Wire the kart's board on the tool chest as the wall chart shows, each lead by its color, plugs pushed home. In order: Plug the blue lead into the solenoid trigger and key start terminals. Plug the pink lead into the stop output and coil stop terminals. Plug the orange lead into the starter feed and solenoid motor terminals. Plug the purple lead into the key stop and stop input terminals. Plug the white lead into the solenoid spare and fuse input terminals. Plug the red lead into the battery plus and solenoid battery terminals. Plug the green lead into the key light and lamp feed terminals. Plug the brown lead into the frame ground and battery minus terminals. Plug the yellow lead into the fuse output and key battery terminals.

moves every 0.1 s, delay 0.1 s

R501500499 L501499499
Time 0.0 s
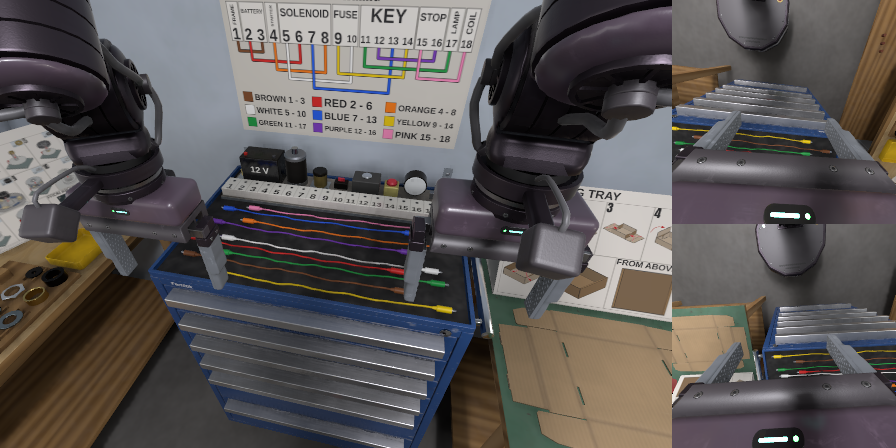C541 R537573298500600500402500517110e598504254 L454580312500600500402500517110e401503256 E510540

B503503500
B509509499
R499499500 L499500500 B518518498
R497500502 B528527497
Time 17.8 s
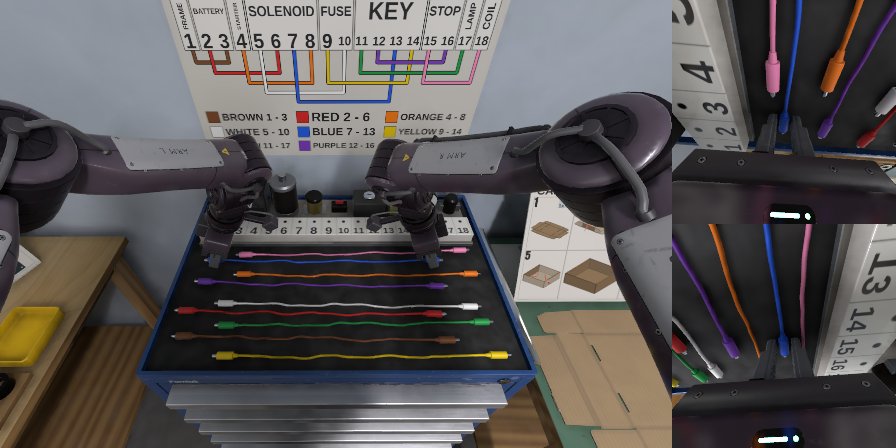C547 R556648358538592500500500600018e562544303 L436648358463593500500500400012e431545301 E500546

hold
L500501500
hold
hold
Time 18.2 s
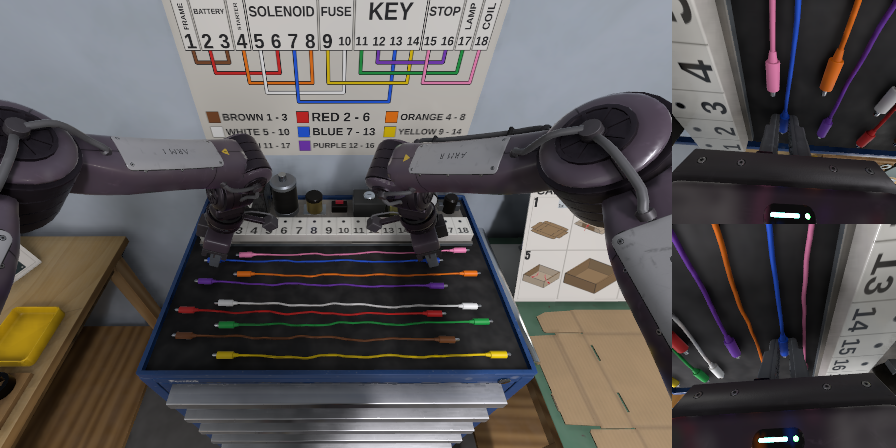C547 R556648358538592500500500600011e562544303 L436648358463593500500500400011e432545302 E500546

R501494499502503504500 L500493499503498497500
R501486499505505507500 L500485498506495494500
R500481497508507510500 L501480497508492490500
R499481494509509512500e541490490 L502480495509491488500
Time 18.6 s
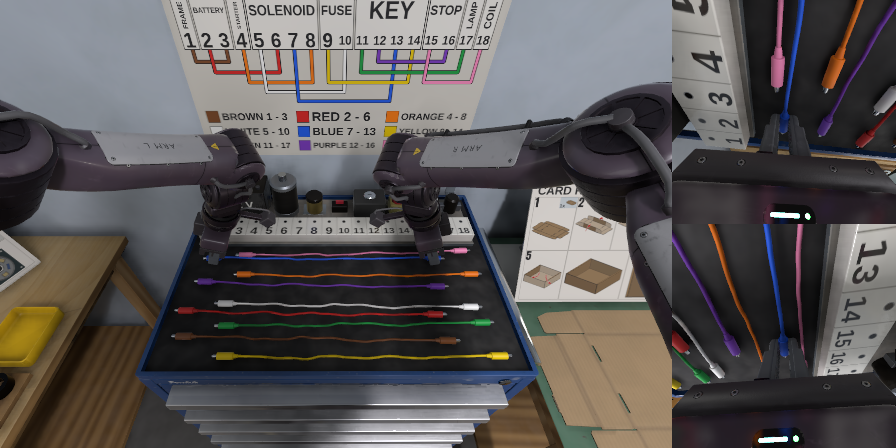C547 R556644357532595503505495600011e572539300 L436644357469595504505506400011e423540297 E500546

R499482495510510513500e544498488 L503481494509490487500
R499485496510510513500 L505484496509490487500
R499487498509510513500 L507487498510490487500
R498488499509510513500 L508488498510490488500
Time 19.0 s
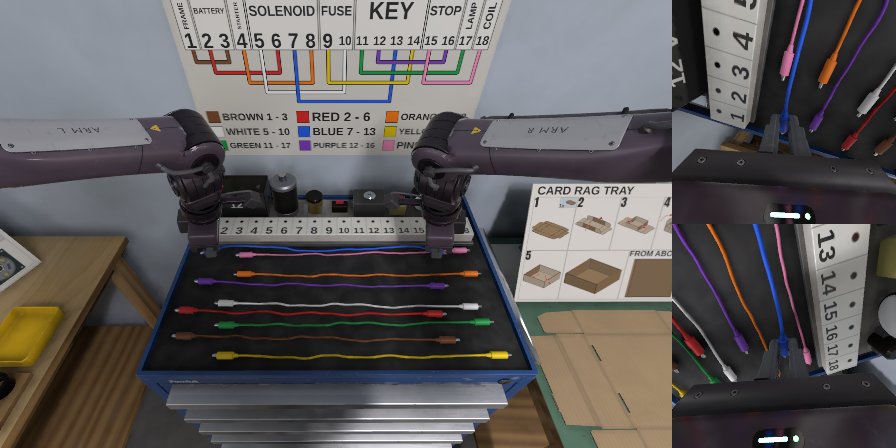C547 R556638356516598513520484597011e587537296 L437637357484598513520516403011e410537292 E500546

R498489498509509513500 L509489499509491488500
R498489499510509513500 L511490499509491487500
R497490500510510513500 L513490499510490487500
R496492500510510513500 L514491500510490487500
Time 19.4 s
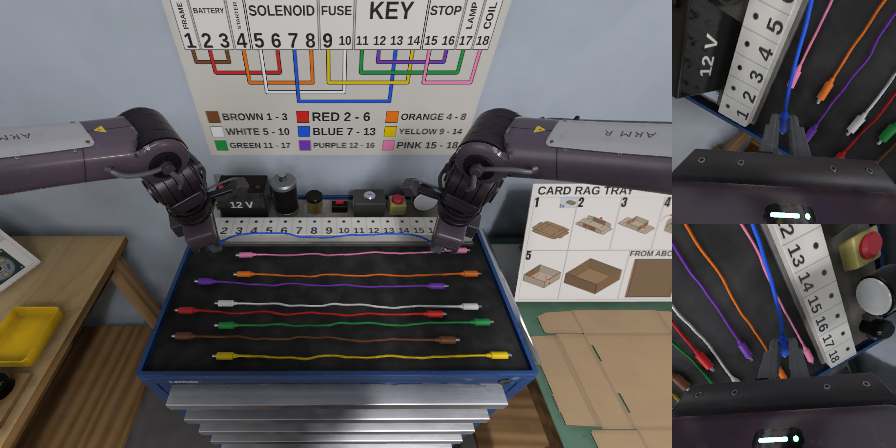C547 R554632356498596528540475588011e605538285 L442632356502596528540525412011e396539281 E500546

R496493501510509513500 L515493502510491487500
R496494503510509512500 L515493503510491487500
R495494505509510512500 L516494504510490487500
R495495505509510513500 L517495505510490487500
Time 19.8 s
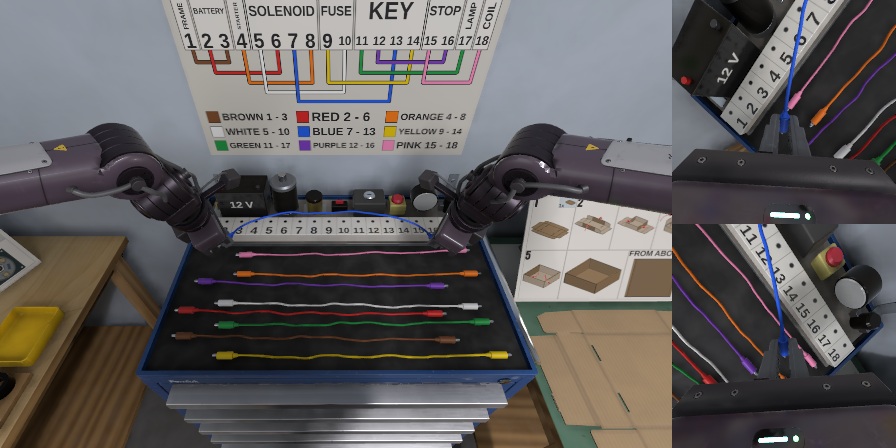C547 R552629358485589543557472577011e614543278 L448629358515589543558528423011e389543275 E500546

R494496506510509513500 L518496505510491488500
R493496507510509513500 L520496506510491488500
R491497507510510513500 L521496508510490487500
R489498508510510513500 L522497509510490487500
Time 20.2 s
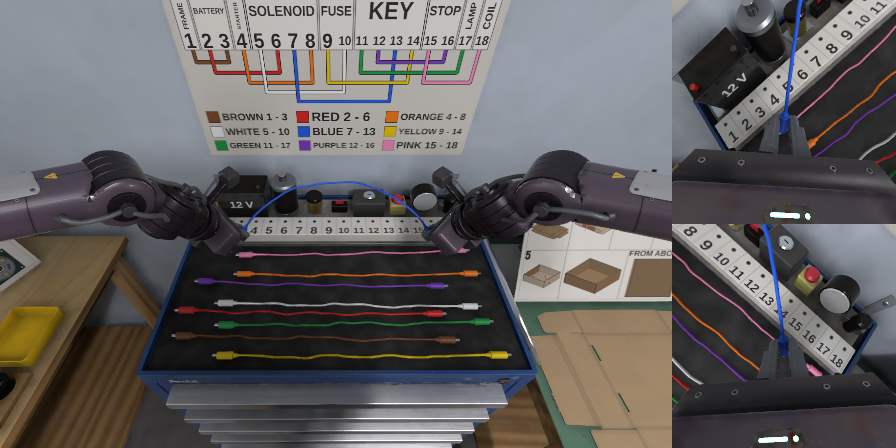C547 R550628362476578558573475563011e619548273 L457627361523578559573526437011e387548274 E500546

R487499510510509513500 L523499509510491487500
R487499511510509512500 L523499510510491487500
R485499511510510512500 L524499511510491487500e509512514
R483500511511510513500 L524500512510490487500
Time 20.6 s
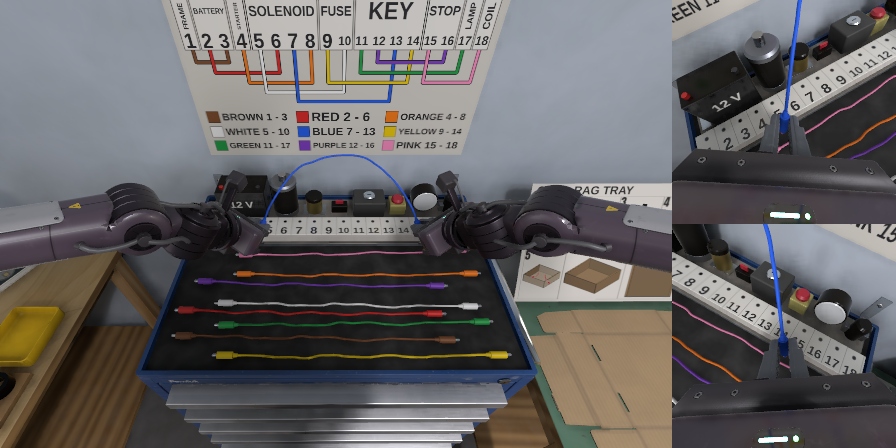C547 R544628366473564572586482548011e619554274 L467627366527563573586518452011e389554277 E500546

R484501512511509513500 L524501512510490487500
R484502512510509513500 L523502512510491488500
R483502512510510512500e484516517 L522502512510491488500
R483502512510509511500e480516520 L519503512510491488500
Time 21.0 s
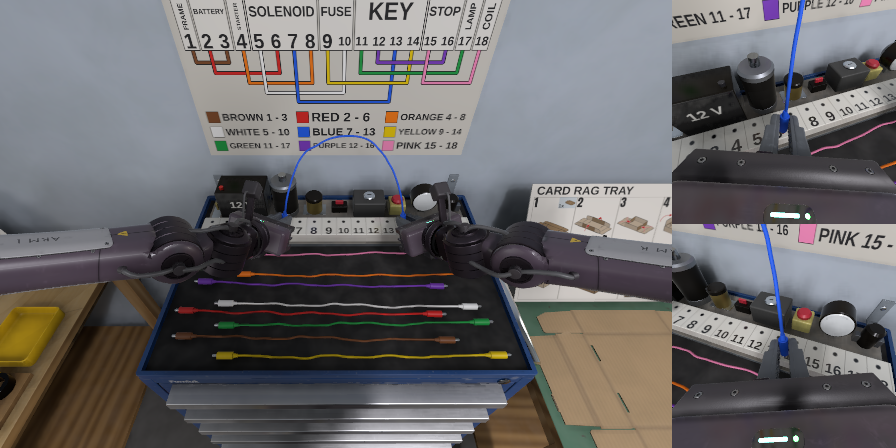C547 R537629372473546585594494533011e614562279 L477628372526546585594507468011e396562284 E500546

R488504512506505507500 L511504512507494493500
R495504513502502503500 L504505513
R499504512 L501504513
R500506510 L501505510
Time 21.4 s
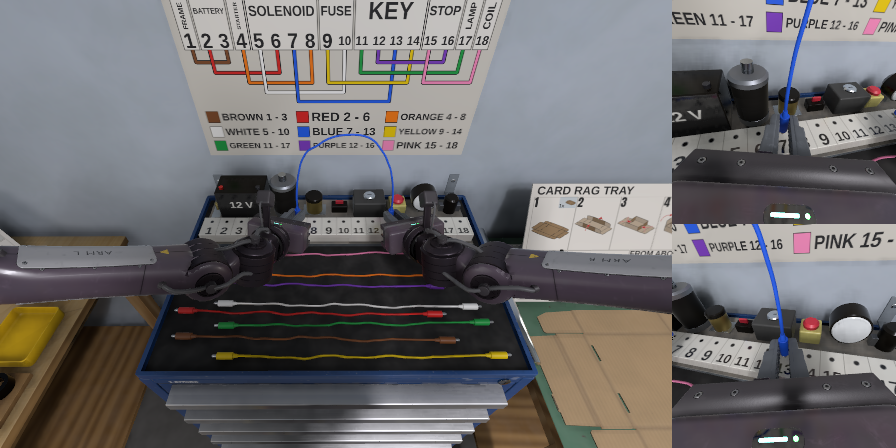C547 R533631378476538589597500526011e609565283 L482630378523537590597501475011e402566288 E500546

R500504506 L500503505
hold
L499499499500500499500
hold
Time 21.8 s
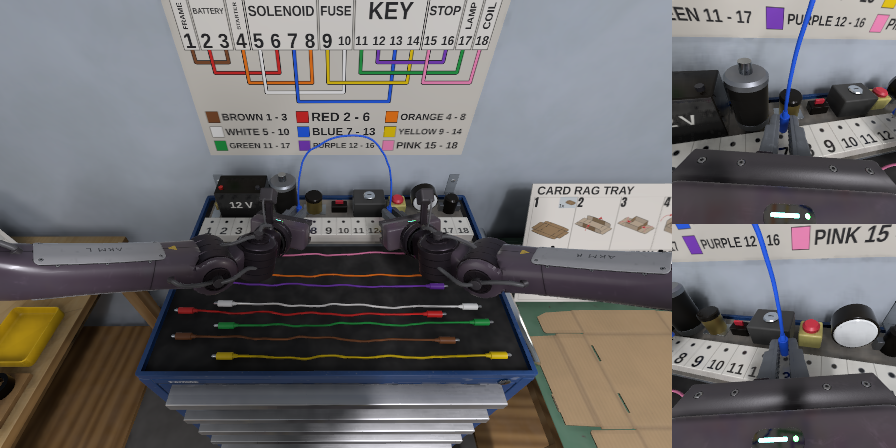C547 R533632381476538589597500526011e608566284 L482632381523538590597500475011e402566288 E500546

L500499499500500500500
hold
hold
hold
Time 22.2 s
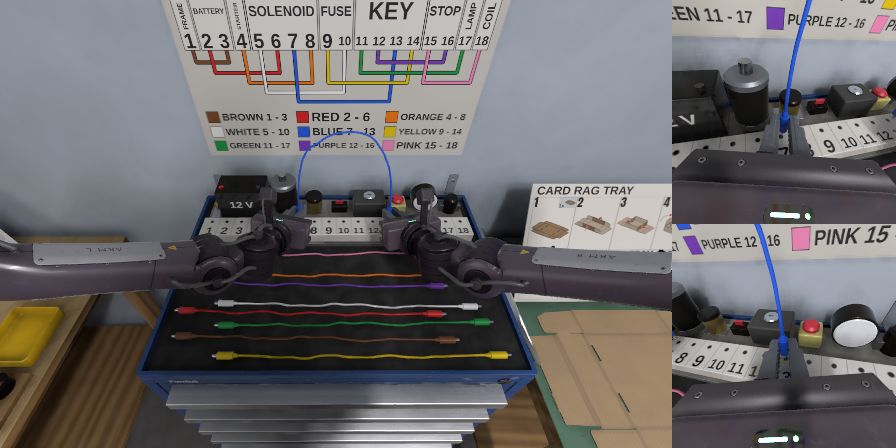C547 R533632381476538589597500526011e608566284 L482632381523538590597500475011e403567289 E500546

hold
R499499498
hold
R499499499
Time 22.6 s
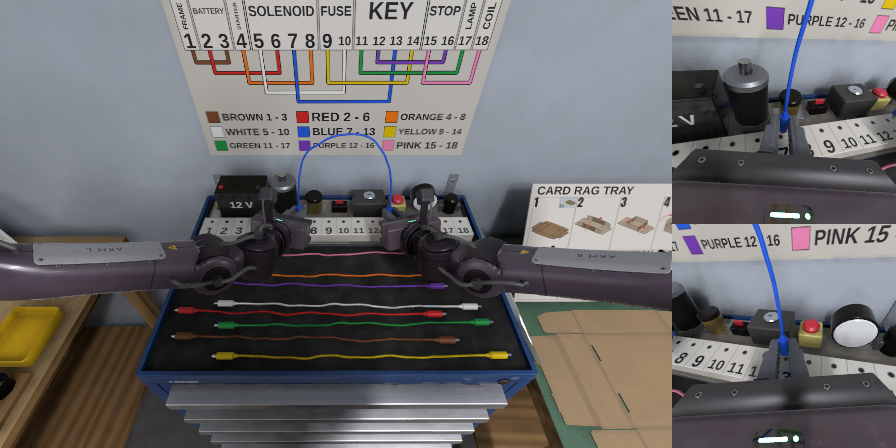C547 R533632381476538589597500526011e608566284 L482632381523538590597500475011e403567289 E500546

hold
hold
R500501500 L498502499
R501503500 L498505500
R500504500 L498506500
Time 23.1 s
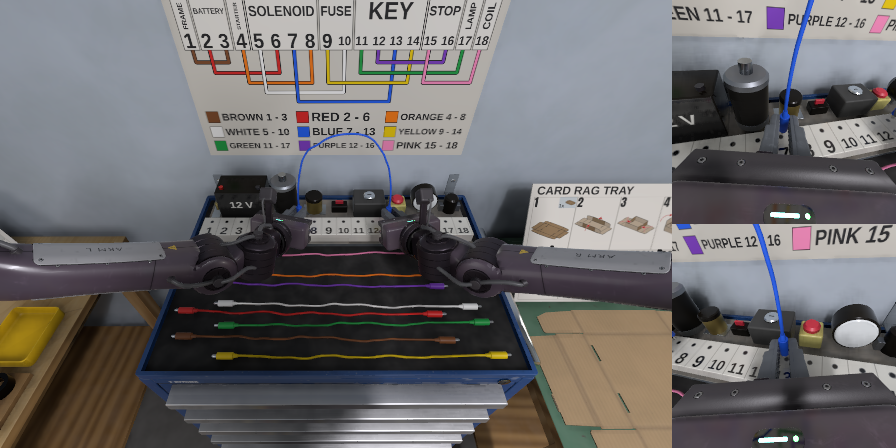C547 R532633381476538589597500526011e608566285 L481633381523538590597500475011e403567289 E500546

R500504499 L500505499
R500506499 L500506498
R500509499 L500508498
R500513499 L499514499
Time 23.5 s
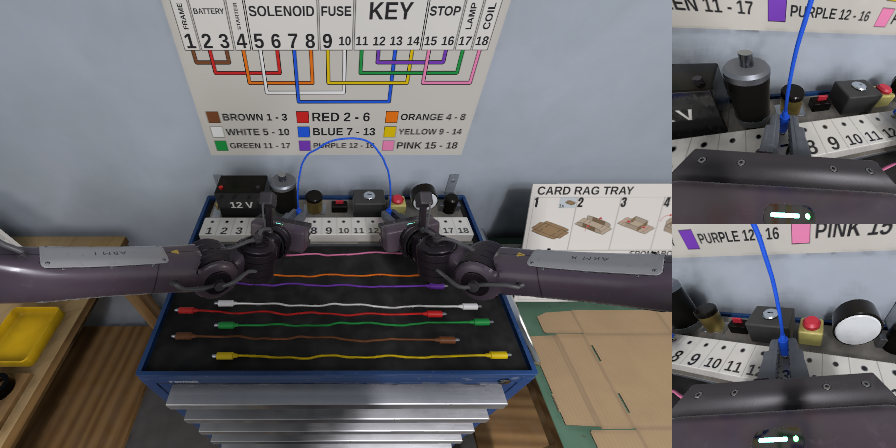C547 R533635382476538589597500526011e607567285 L481634381523537590597500475011e403568289 E500546

R500517499 L499517499
R499517499 L500517499
hold
hold
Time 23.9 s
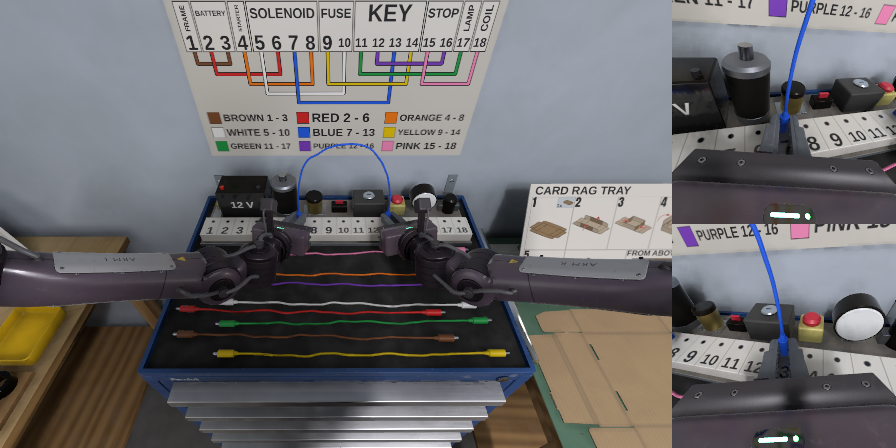C547 R533637383476535591597500525011e605570288 L481637383523535591597500475011e405570292 E500546

hold
R500505499 L499505499e500497501
R500498499 L499498499e497493500
R500497499 L499497499
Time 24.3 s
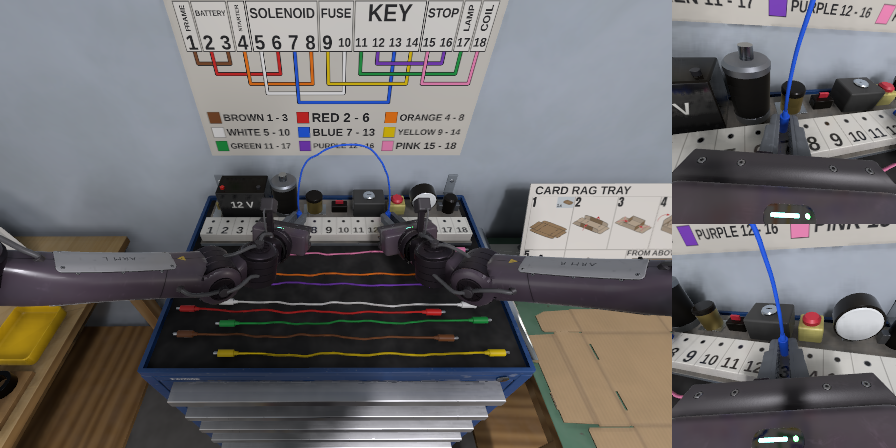C547 R533637383476537590597500526011e606569287 L481637382524536590597500475011e404569291 E500546

hold
hold
hold
hold
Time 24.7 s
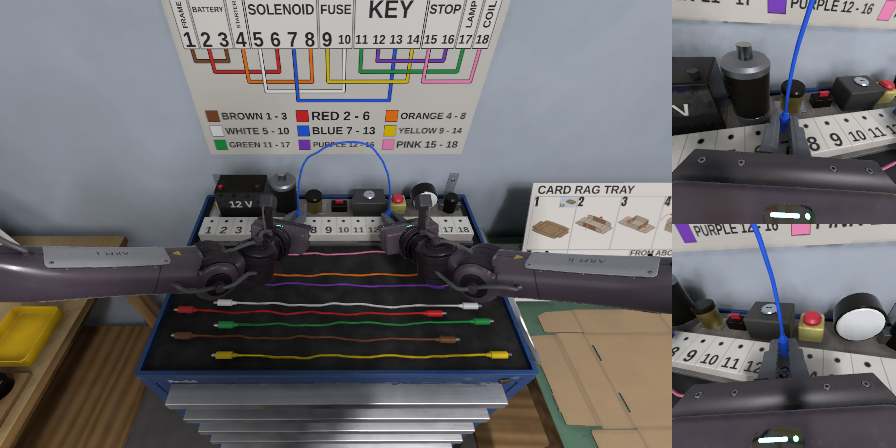C547 R533636381476538589597500526011e607568285 L481636381524538589597500474011e404568289 E500546

R500497499501500500500
hold
hold
hold
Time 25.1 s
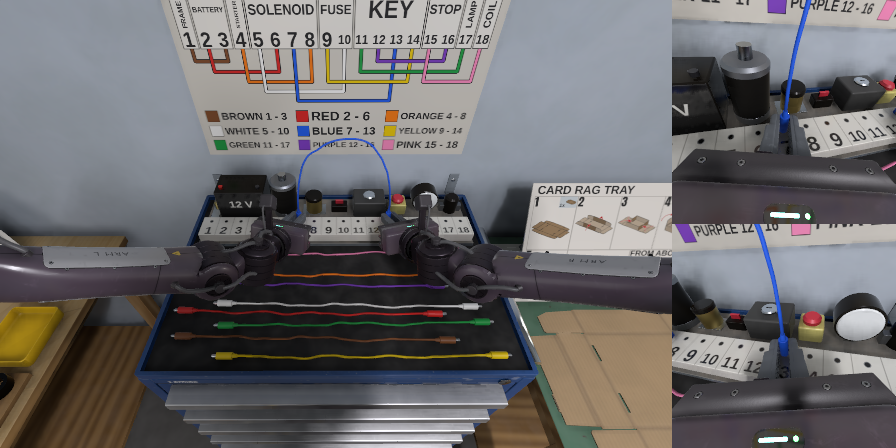C547 R533636381476538589596500526011e607568285 L481636381524538589597500474011e404567289 E500546

R500498499 L499498499
R500500499501500500510 L499500499501500500510
R500500499501500500507 L499500499501500500507
hold
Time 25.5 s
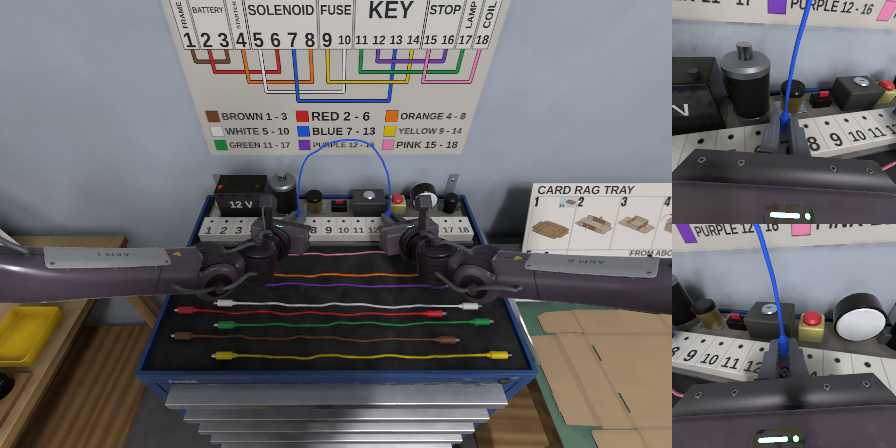C547 R533636381475538589596500526011e607568285 L481636381524537590597500474011e404568289 E500546

hold
hold
R499501498
R500500496 L500499496
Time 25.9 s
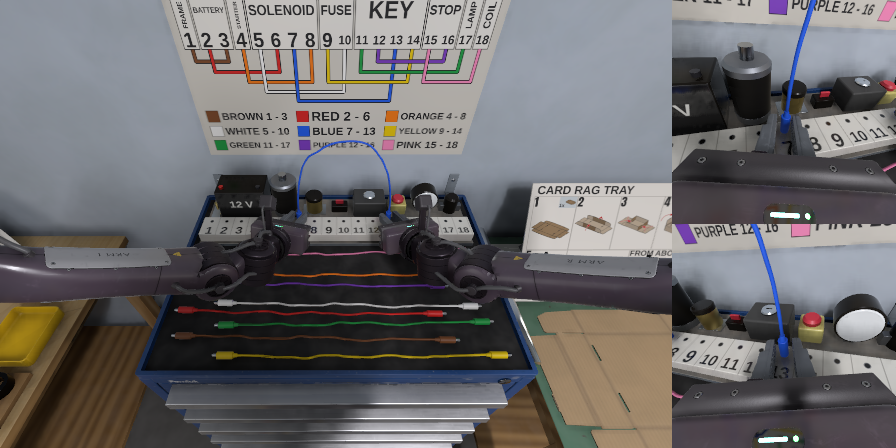C547 R533637382476537589597500526021e607568285 L481636381524537590597500474018e404568289 E500546

R502495489 L498495489
R505491482499500499500 L496491482499500501500
R506490479497497495500e513486490 L495490479497503504500
R506491480494493491500e512482491 L494490480494507508500
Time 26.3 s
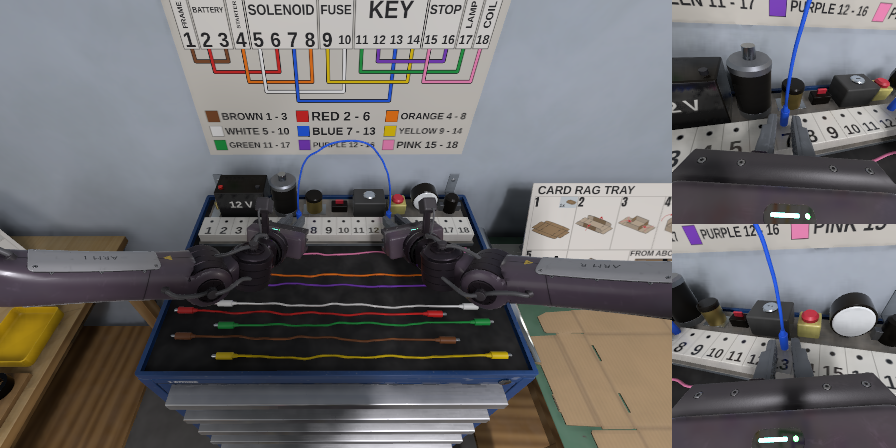C547 R534634376476539589596499527018e610567283 L480634376524539589597501474018e401566287 E500546

R507492483491491489500e511481491 L494492484491509511500
R508493486490491488500e510481492 L494493486490510513500
R510494488490490487500e506481495 L492494487490510513500
R511494489490490487500 L491494489490509513500
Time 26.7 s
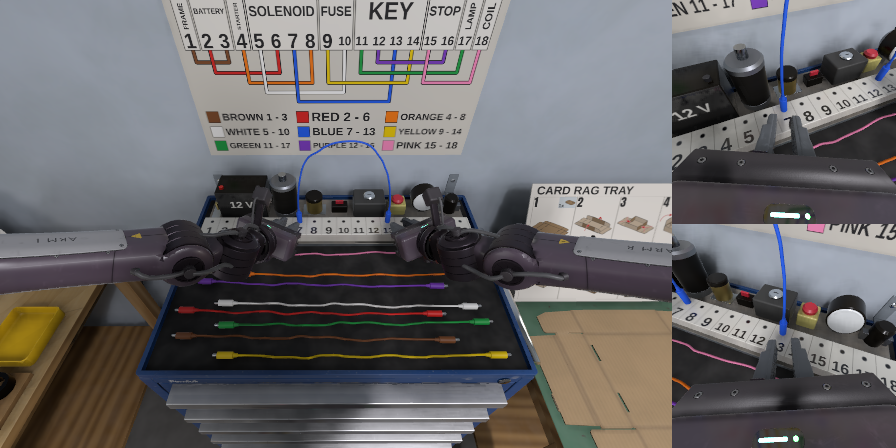C547 R538631369472556578589486543018e616556278 L477631369528556578590514458018e394557283 E500546

R513495490490490487500 L491495489490510513500
R515496491489490487500 L489496491490510513500
R516497493489491487500 L488498492489509513500
R516498495490491487500 L488498494489509513500
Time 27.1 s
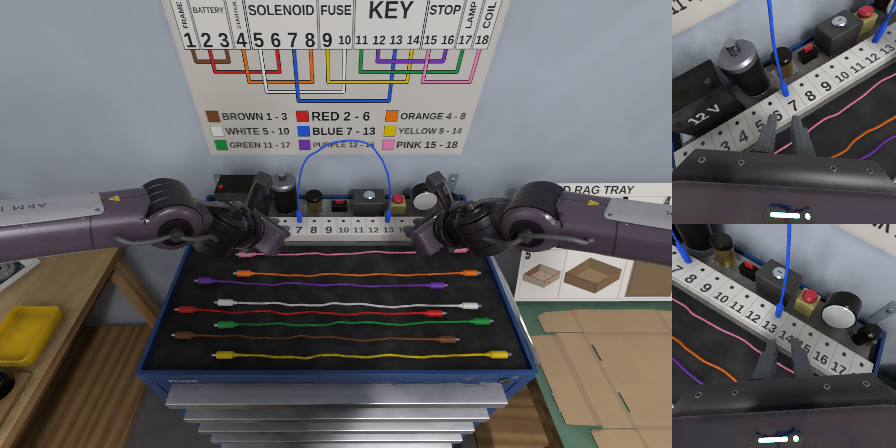C547 R544629366474573564578477558018e616549277 L472629365525573564578523443018e395550283 E500546

R517499496490490487500 L488500495490510513500
R519500497490490487500 L487501496490510513500
R519502497490490487500 L487502496490510513500
R519503497490490487500 L487502496490510513500
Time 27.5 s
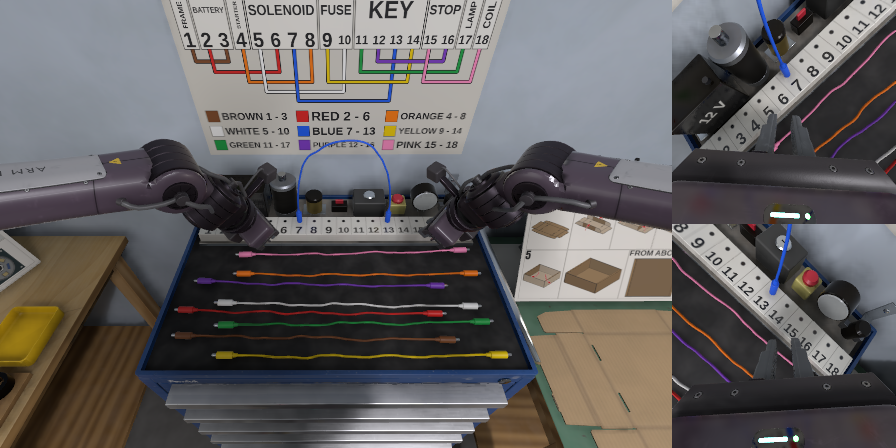C547 R551629365480584550565473571018e614545278 L468629364519584550566527429018e397546285 E500546

R519503498490490487500 L486504496490510513500
R519504498490491487500 L486504497490510513500
R518504498490491487500 L487505498490510513500
R517505498490490486500 L488505498490509513500
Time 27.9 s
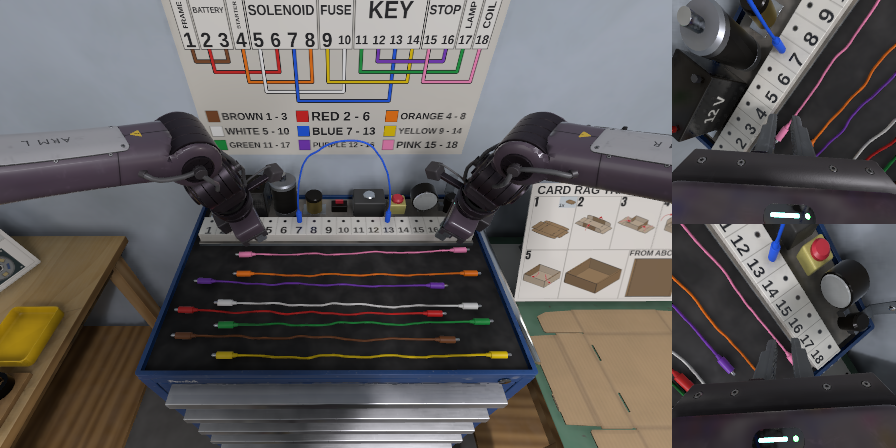C547 R561632364493594532546474585018e606540284 L461632363507594532546526415018e407540290 E500546

R516506499491490487500 L488505498491509513500
R515506499491490487500 L489506498491510513500
R513506498490490487500 L490507497490510513500
R511506498490490487500e468505520 L491507497490510513500
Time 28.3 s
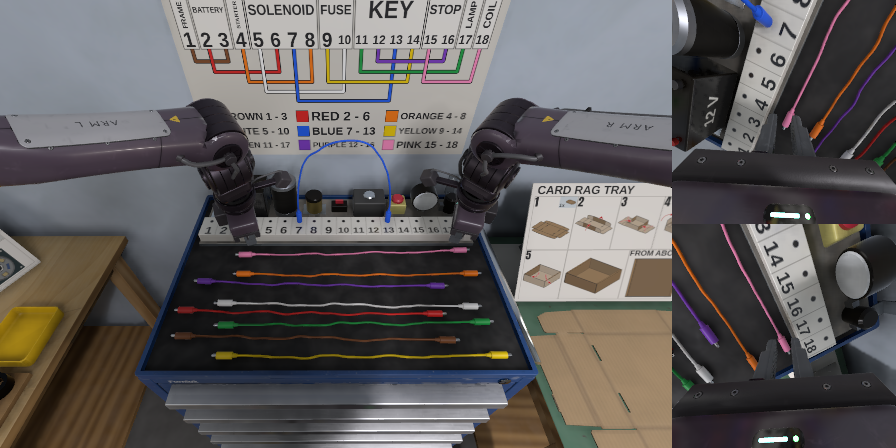C547 R567635364508598518527481594018e596538291 L456635362491598518527520406018e418539296 E500546

R510506498490491487500e467508519 L492506498490510513500
R508506497491491487500 L493506498490510514500
R507505497491490487500 L494506497491509513500
R506505497491490487500 L495505496491509512500
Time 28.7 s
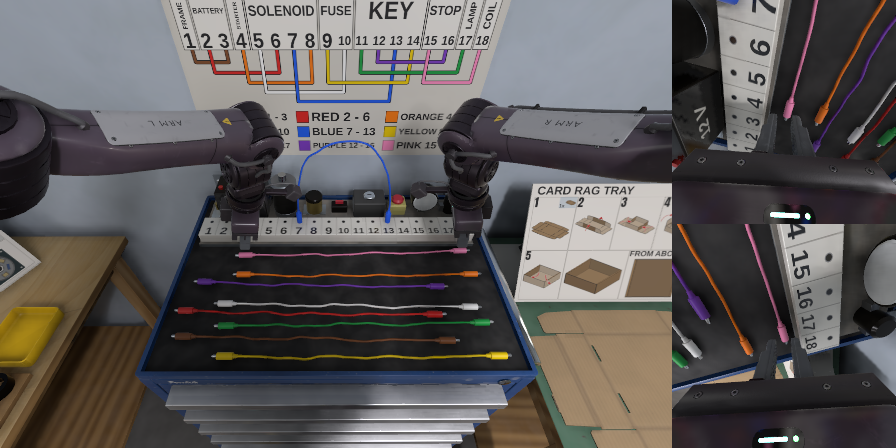C547 R571638363526596506510491599018e583540298 L453638362474596506510509401018e434540301 E500546

R503504497492492489500 L496504497492508511500
R501504497494494492500 L497504498494506508500
R501502498497497495500 L498503497497503504500
hold
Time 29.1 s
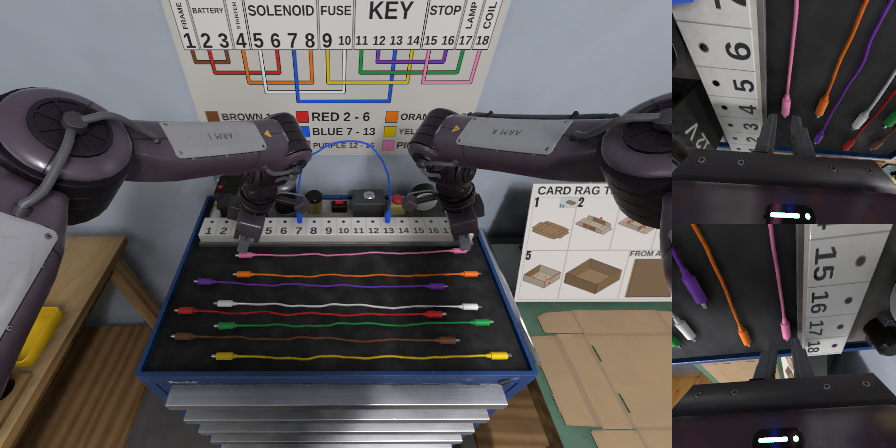C547 R572640363537593500500500600018e573543300 L452640361463593500500500400018e444543302 E500546

hold
hold
hold
hold
R499506499 L500506498500499500500
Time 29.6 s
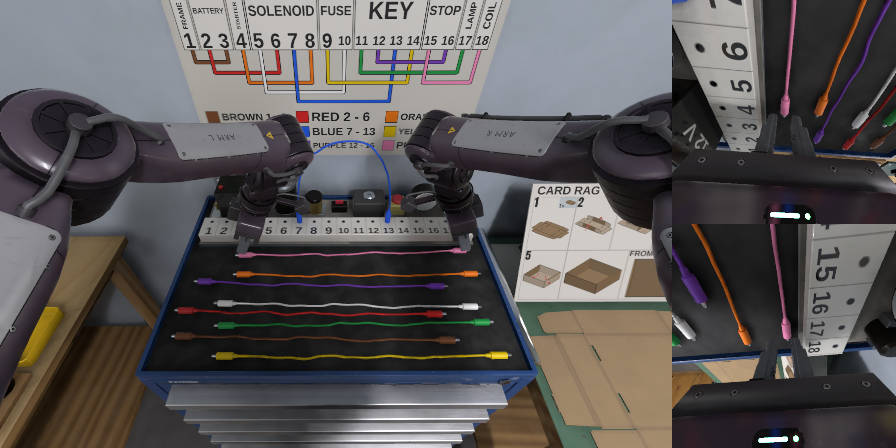C547 R573640363538593500500500600018e572543301 L452640361463593500500500400018e445544302 E500546

R499511500 L501512498500498500500
R500511500 L501513498
R500508499 L500511498
R500504498 L499509497
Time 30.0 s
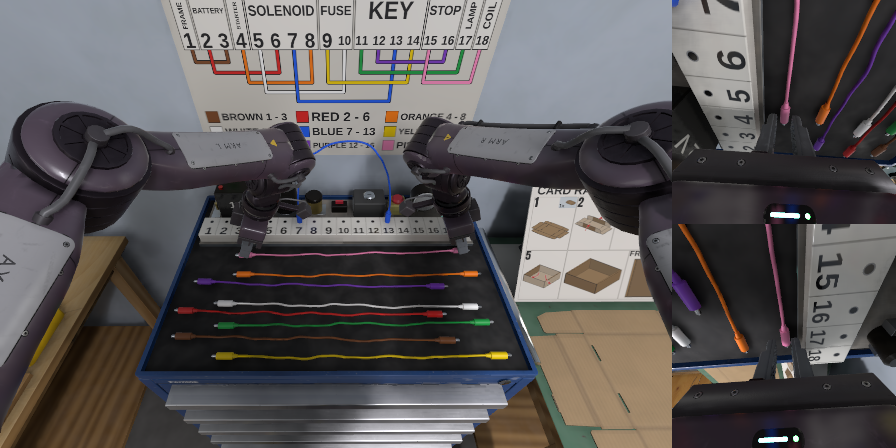C547 R572645364538593500500500600018e571547302 L453645361463593499502500400018e446548303 E500546

R499501497 L499506497
R499500496 L499504498
R500500495 L499503498
R501500496
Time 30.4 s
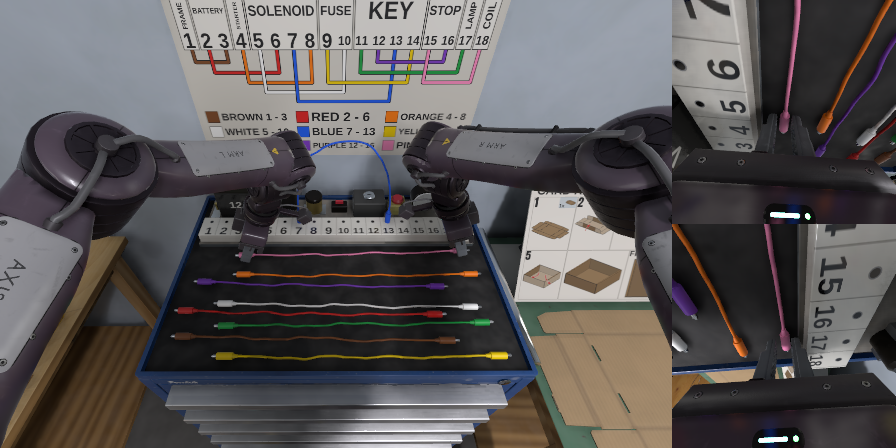C547 R572646363538593500500500600018e571547302 L452648361463593499502500400018e447549303 E500546

R500500498
R499503499
R499505499
R500505499
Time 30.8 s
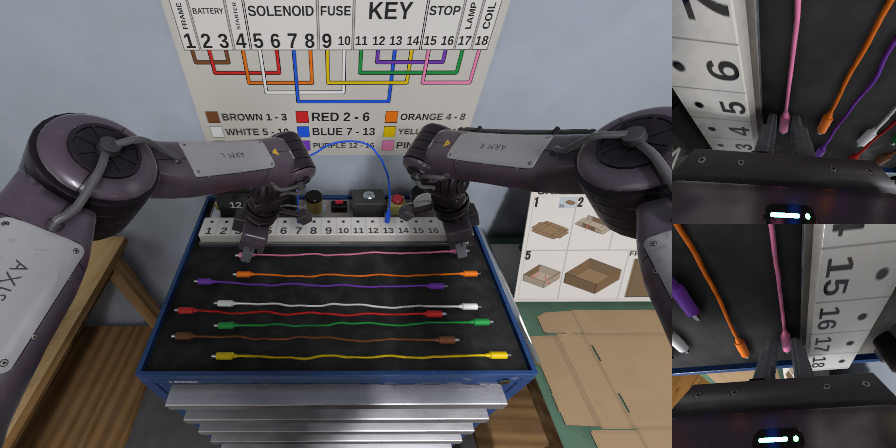C547 R572647363538593500500500600018e571547302 L452648361463593499502500400018e447549303 E500546

R500504498
hold
R500501498500500500482 L499501498500500500482
hold
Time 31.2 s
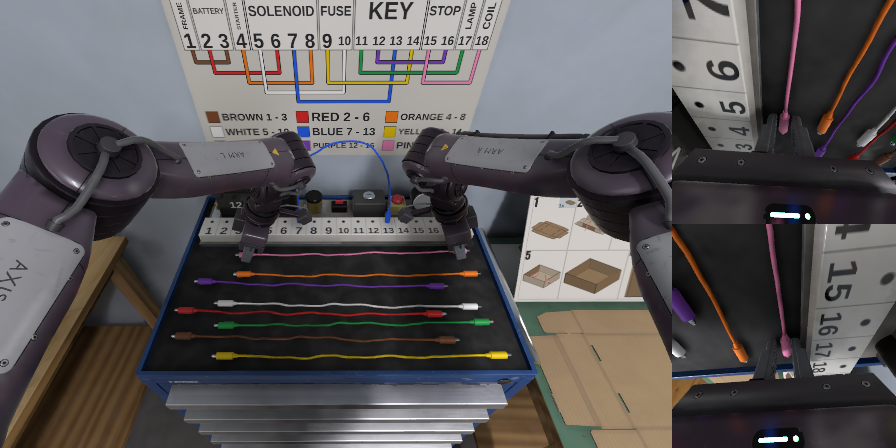C547 R572648363538593500500500600018e571548302 L452648361463593499502500400018e447549303 E500546

hold
hold
hold
hold
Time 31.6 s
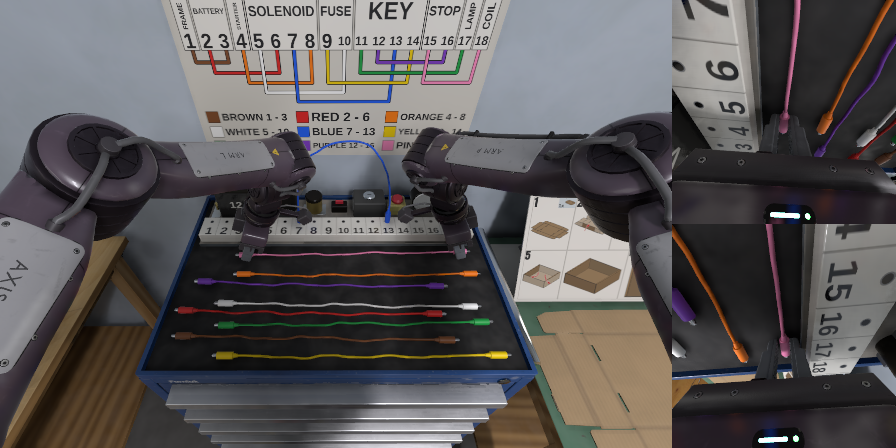C547 R572648364538593500500500600012e571548302 L452648361463593499502500400011e447549304 E500546

hold
hold
R500494498502502503500 L499493498502497497500
R500486496505505506500 L499486497505495494500
R500481495507507509500 L500481495507494491500
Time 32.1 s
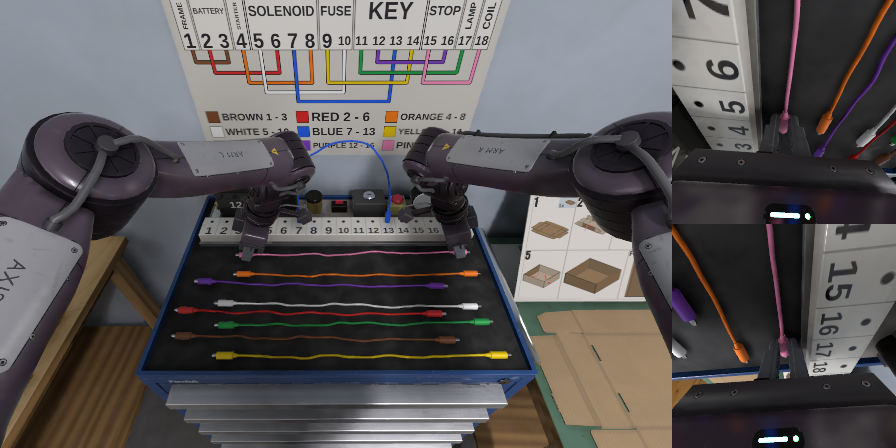C547 R572646363535594501502498600011e576545300 L452646361465594500505502400011e441546302 E500546

R500481493508508511500 L501481493508493489500
R501483492509509512500 L504483493508492488500
R501485493509509512500 L506486494508491487500
R502487494509509512500 L509487496508491487500
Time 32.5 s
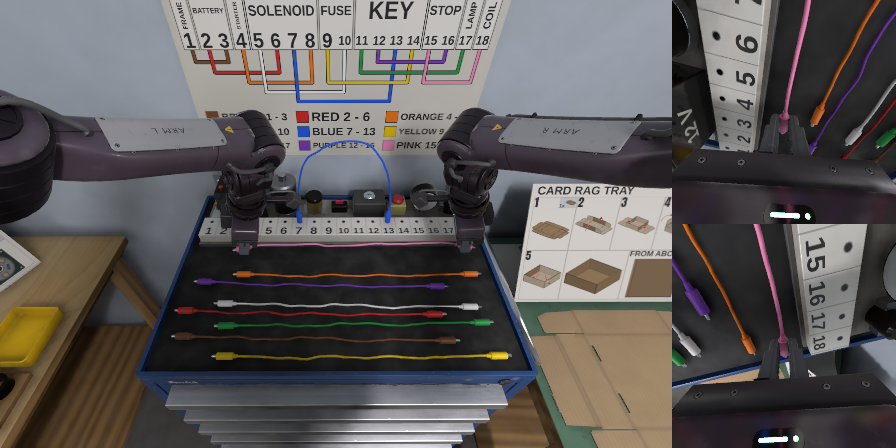C547 R573639361520597510516487598011e593539293 L454639359481598509517512402011e424540298 E500546

R504488494509509512500 L512488496508492488500e475495489
R505489495509509512500 L515488496509492488500
R506489495509509512500 L518489496509492488500
R506490496509509512500 L520490497508492488500
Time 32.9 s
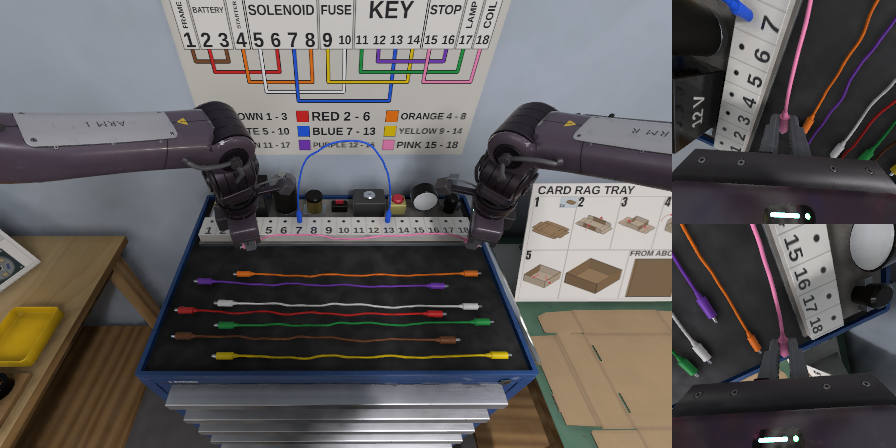C547 R574634359504597522533478592011e609540282 L460633358497598521533521408011e412538293 E500546

R507491497509509512500 L522492498508492488500
R507492498509509512500 L524493499509492488500
R507493500509509512500 L525493500509492488500
R508494501509509512500 L527494501508492488500
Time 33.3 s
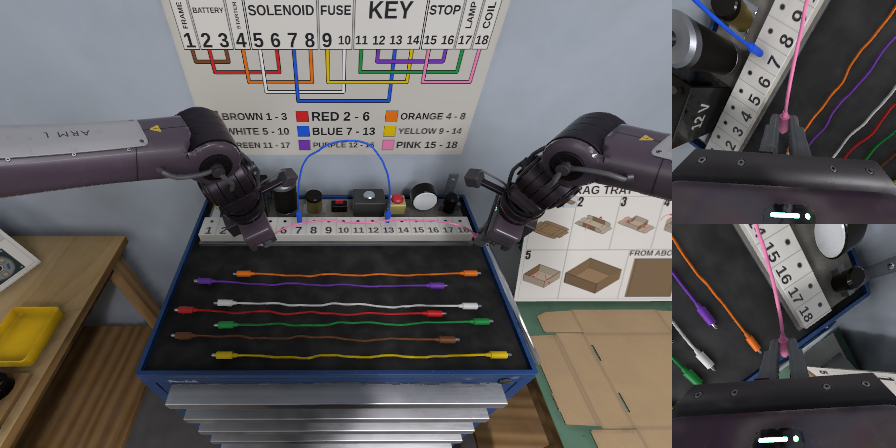C547 R577630359492594534548473584011e618542273 L468630358510594532546524415011e407540291 E500546

R508495501509509512500 L528494502508492488500
R508495503509508512500 L529495503509492487500
R507495505509509512500 L531496504509492487500
R505496505509509512500 L535496506509492488500
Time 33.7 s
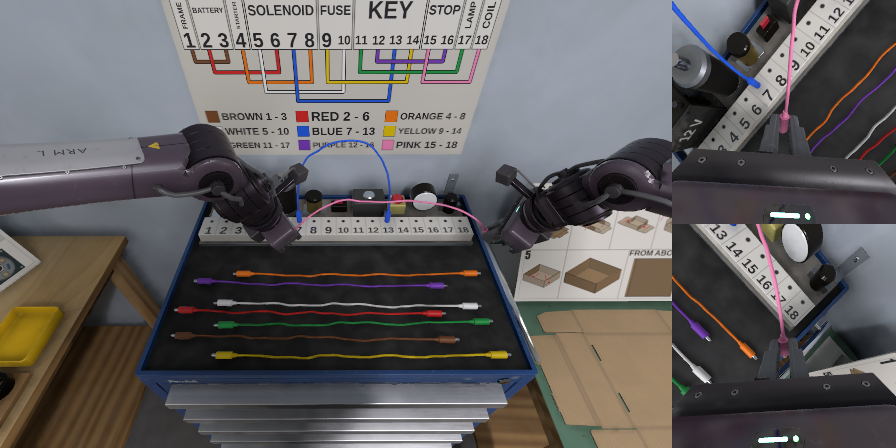C547 R581628360480584550565473571011e627549259 L483628360523585547563524426011e405545291 E500546

R503497506510509511500 L540497507509492488500e517510512
R500498507510509511500 L545497508509492488500
R498498508509509512500 L548498508509493488500
R496498509509509512500 L550499509509492488500
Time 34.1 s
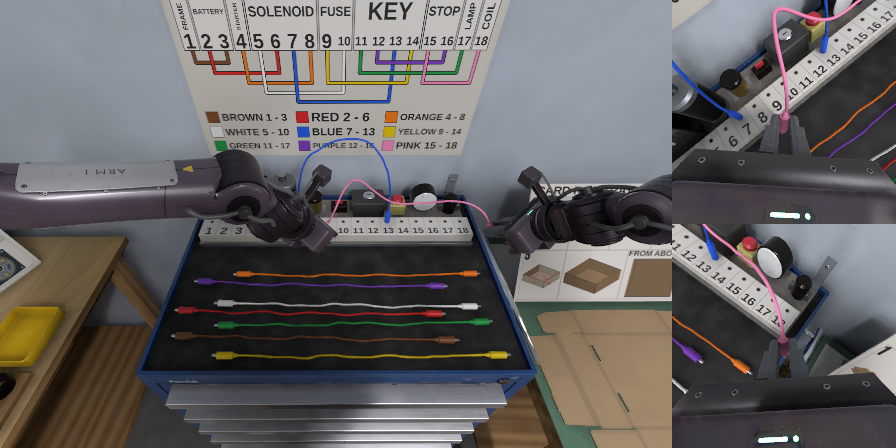C547 R583627364474572564579477557011e630553253 L502627364530573561575521438011e415551297 E500546

R494498510510509512500 L551499510509492488500
R493499510510509512500 L552499510509492488500
R492500511509509511500 L552500511509492488500
R490501511509508511500 L550501511509492488500e547520507
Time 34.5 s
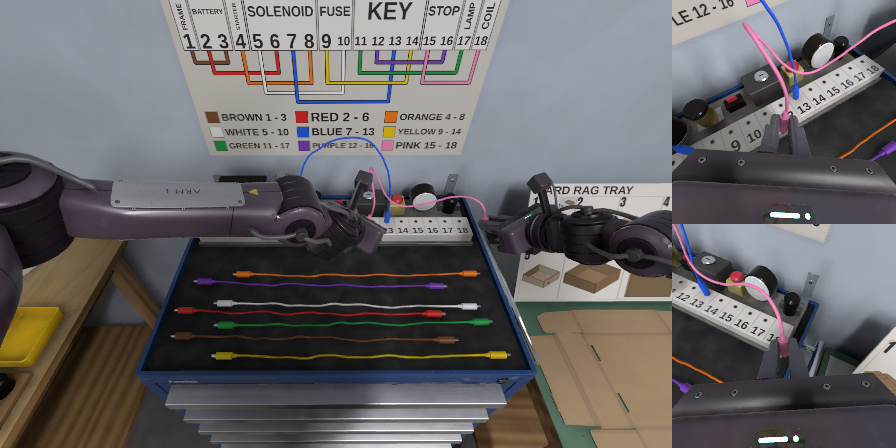C547 R580627369472558577589486543011e630557253 L525627369534558574586513450011e431560302 E500546

R489501512510509512500 L546502511509492488500e548517504
R489502512510509512500e493508518 L541502512509492488500e546519500
R489502511509508511500 L535502512509493489500e542518497
R492503511505505506500 L521503512506496493500
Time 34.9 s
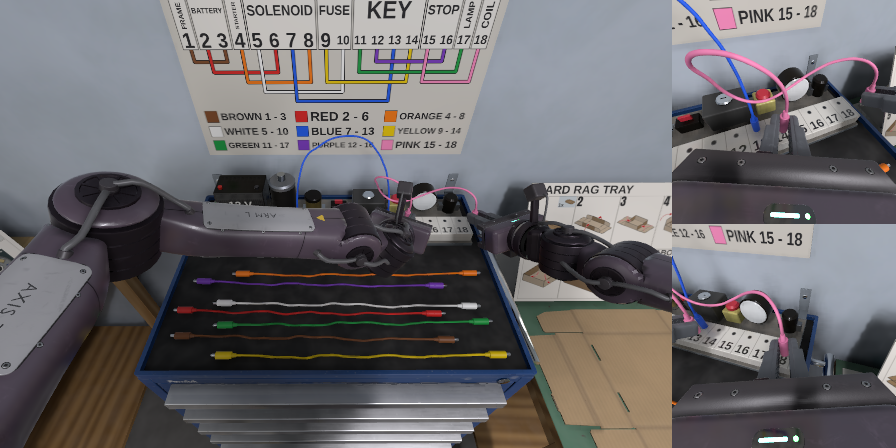C547 R576628374474543586595496531011e628559257 L543628374533544583592504461011e446566303 E500546

R495504511502502502500 L509504512
R497504512 L501505512
R498505510 L498506510
R499503505 L498503506
